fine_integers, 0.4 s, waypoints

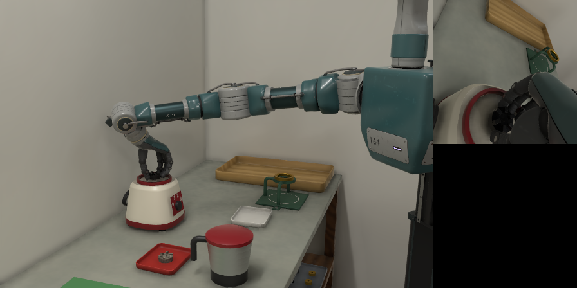R 536 -517 155, -1 -1 -100, -90 -44 1, 31, tips 15 24 124, 21 70 126, 4 70 126, -13 63 121, -28 65 109. Base. Camera 795 840 579, -32 -92 -23, -95 32 0
53553,-51743,15507,26569,-16545,-85,3079,1468,2416,12443,2120,7009,12609,417,6982,12587,-1268,6313,12149,-2782,6542,10898,0,0,0

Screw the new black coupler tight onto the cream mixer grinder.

53569,-51724,15595,28931,-11956,-61,3565,1412,2190,12453,2141,7239,12641,403,7262,12622,-1269,6629,12150,-2782,6857,10898,-47,4,0
